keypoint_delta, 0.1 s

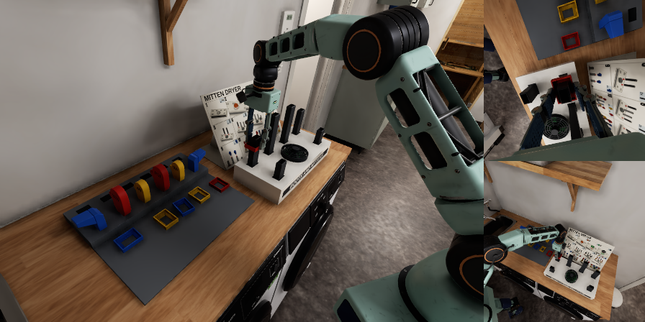R 86 427 727, 0 100 -1, -78 0 62, 45. Base. Camera 604, 5 58 81, 100 -9 0

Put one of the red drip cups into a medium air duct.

R500537500496501503503501498 B500500500
